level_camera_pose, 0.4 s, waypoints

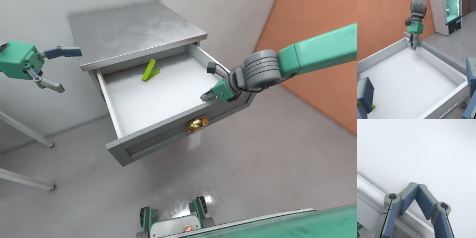R 97 382 394, -50 78 37, 59 0 81, 0. L -268 214 325, 97 23 6, 4 9 -99, 116. Base. Camera 465, 0 79 61, 100 0 0
R524596348450578537559500581000 L433554331597523506504509401116 B500500500

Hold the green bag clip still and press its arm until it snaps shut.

R528596341450579537559500581000
